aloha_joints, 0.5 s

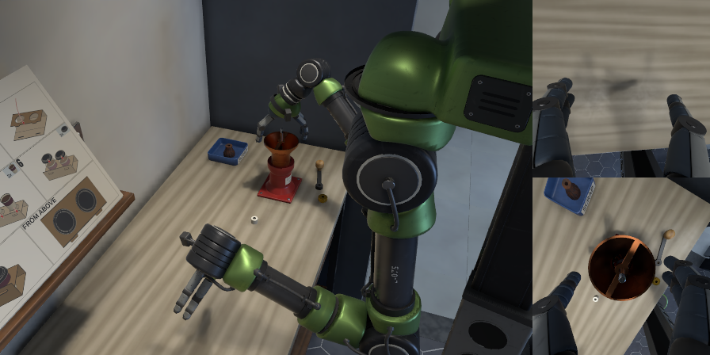R joints 13 9 119 25 -94 127, 548 -297 198, 17 -19 -97, -71 -70 1, 116, tips 0 -67 145, 12 66 147, -12 66 147. L joints 19 -14 133 46 -103 85, 420 243 150, 38 3 -93, 9 -100 1, 126, tips 0 75 145, 12 -74 147, -12 -74 147. Torso joints 705. Base. Camera -71 783 976, 42 -68 -60, -85 -53 1
[0.338, -0.251, 2.325, 0.803, -1.805, 1.485, 1.00, 0.000, 0.075, 0.145, 0.012, -0.074, 0.147, -0.012, -0.074, 0.147, 0.219, 0.156, 2.086, 0.444, -1.641, 2.220, 0.92, 0.000, -0.067, 0.145, 0.012, 0.066, 0.147, -0.012, 0.066, 0.147, 0.705, 0.000, 0.000, 0.000]

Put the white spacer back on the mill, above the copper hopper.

[0.338, -0.251, 2.325, 0.804, -1.805, 1.485, 1.00, 0.000, 0.075, 0.145, 0.012, -0.074, 0.147, -0.012, -0.074, 0.147, 0.217, 0.175, 2.103, 0.444, -1.673, 2.238, 0.89, 0.000, -0.063, 0.145, 0.012, 0.062, 0.147, -0.012, 0.062, 0.147, 0.705, 0.000, 0.000, 0.000]
